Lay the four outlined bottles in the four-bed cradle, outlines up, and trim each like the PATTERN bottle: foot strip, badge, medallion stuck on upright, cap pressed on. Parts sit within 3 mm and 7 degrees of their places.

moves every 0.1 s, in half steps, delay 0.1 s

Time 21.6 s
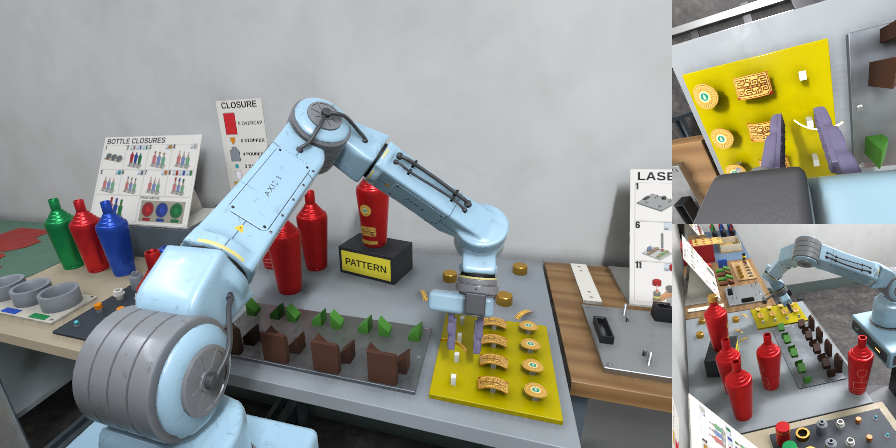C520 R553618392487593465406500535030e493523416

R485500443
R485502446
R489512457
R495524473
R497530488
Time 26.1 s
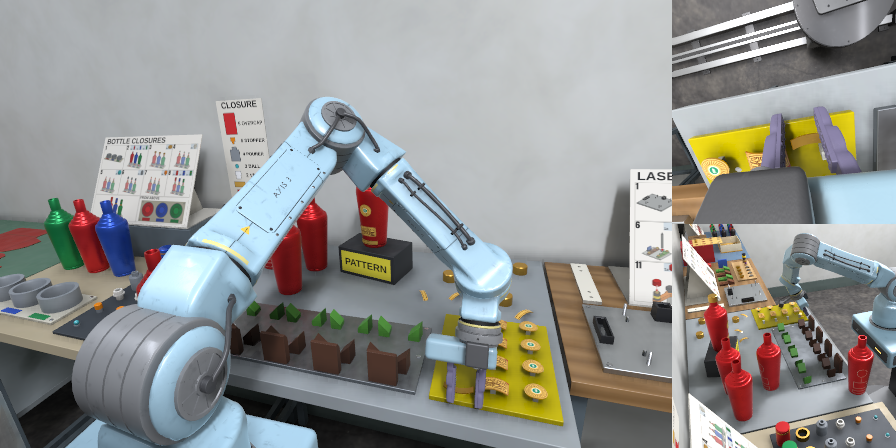C520 R548627375488593465406500535030e498525414

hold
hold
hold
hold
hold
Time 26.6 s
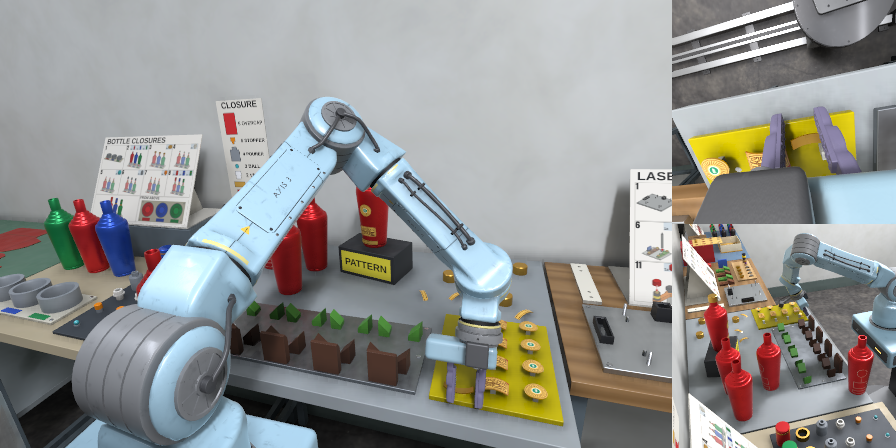C520 R548627375488593465406500535030e498525414

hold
R498496497499496503523
R501474502499488503500
R514450522500466500500
R523442544501444497500
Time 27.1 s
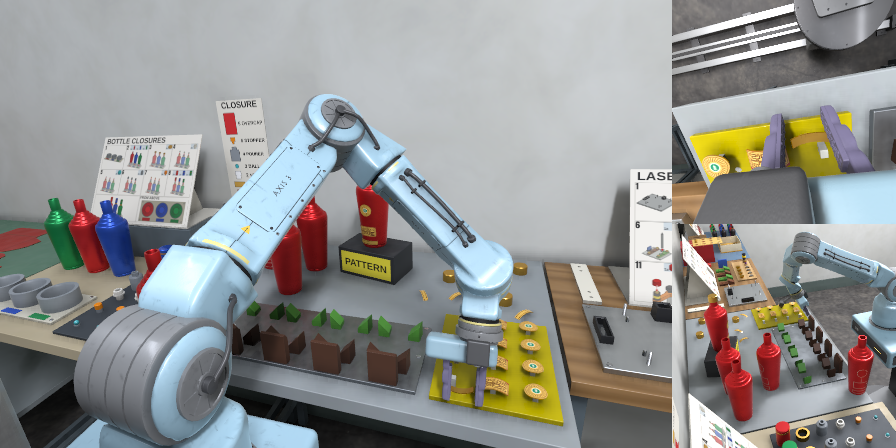C520 R548625375488593465405499531042e497523413

R528444556502432499500
R529448557500430500500
R529450557500430500500
R527448558502430499500
R527448558503430501500
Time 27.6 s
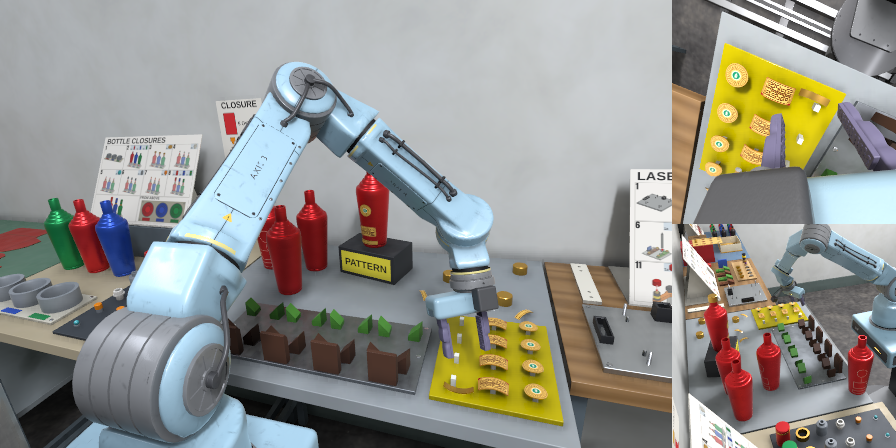C520 R555609389511593465405500470053e487510410

R528450560501430502500
R527454554500432500500
R526458545502430499500
R524466530503428501500
R522476512501430502500
